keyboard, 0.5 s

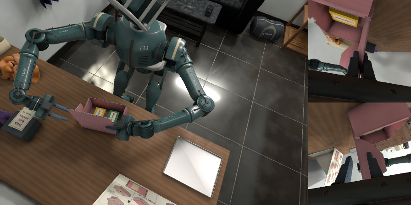R -334 829 370, 86 50 -14, 22 -11 97, 32. L -127 830 322, -83 50 24, -23 10 -97, 8. Base. Camera 974, 10 87 49, 99 -11 0

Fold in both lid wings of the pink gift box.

R> a11 w2 L> x8
